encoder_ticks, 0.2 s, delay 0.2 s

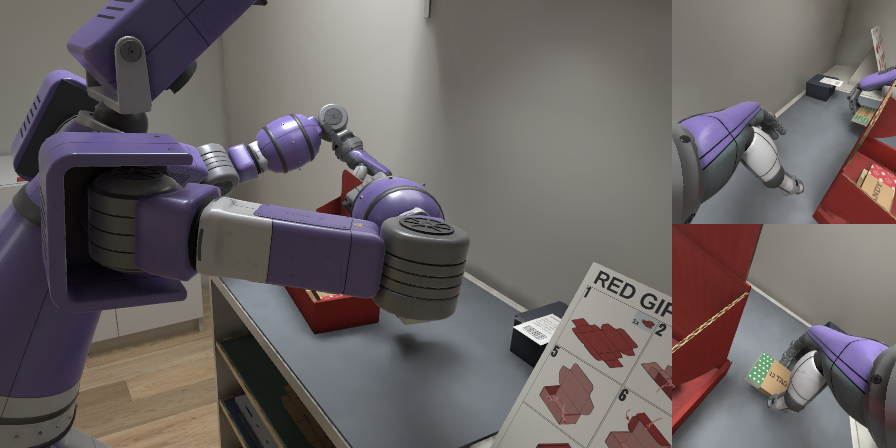R joints 112 42 -93 114 51 -78 81, 522 -102 906, -8 1 -100, 99 -6 -9, 45, tips 15 12 124, 21 72 125, 4 72 125, -13 71 122. L joints 86 31 -27 64 82 -87 -12, 611 172 968, -30 -40 -87, -80 60 0, 76, tips 15 -1 124, 21 -92 126, 4 -92 125, -12 -93 122. Torso joints 406. Base. Camera -32 -830 1411, 45 81 -37, 88 -48 2
3320,2520,984,3343,2625,1158,2970,45,15,12,124,21,72,125,4,72,125,-13,71,122,3027,2398,1740,2773,2986,1063,1910,76,15,-1,124,21,-92,126,4,-92,125,-12,-93,122,406,0,0,2048

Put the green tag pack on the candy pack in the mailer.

3321,2502,1001,3523,2675,1010,3142,30,16,25,123,21,62,123,4,68,124,-13,69,121,3027,2398,1740,2773,2985,1064,1909,76,15,-1,124,21,-92,126,4,-92,125,-12,-93,122,406,0,0,2048
